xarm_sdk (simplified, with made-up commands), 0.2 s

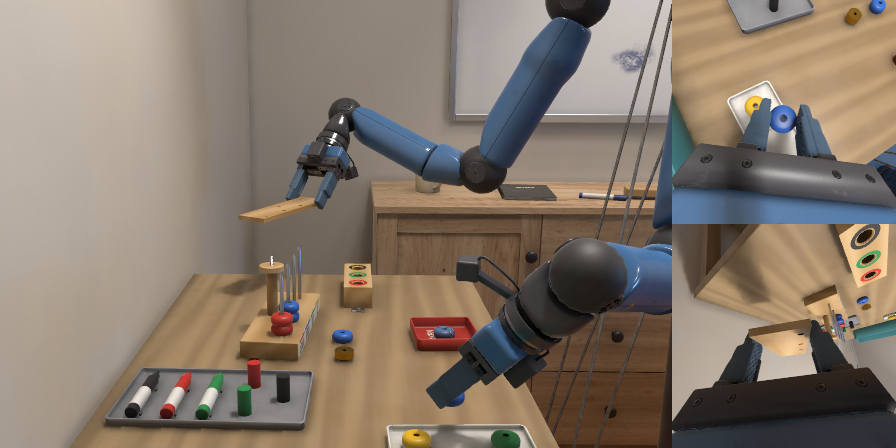R 570 -344 924, 43 55 -71, -79 62 0, 58. L 455 348 830, 49 -47 -74, -69 -72 0, 32. Base. Camera 684 1135 1213, -11 -97 -22, -99 12 0
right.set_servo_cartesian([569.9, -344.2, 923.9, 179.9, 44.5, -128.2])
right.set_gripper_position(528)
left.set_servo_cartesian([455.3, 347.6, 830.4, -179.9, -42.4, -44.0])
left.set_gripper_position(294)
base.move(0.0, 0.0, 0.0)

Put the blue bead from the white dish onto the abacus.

right.set_servo_cartesian([570.0, -344.4, 924.0, 179.9, 44.7, -128.2])
right.set_gripper_position(420)
left.set_servo_cartesian([469.1, 317.9, 869.1, -180.0, -42.4, -44.5])
left.set_gripper_position(223)
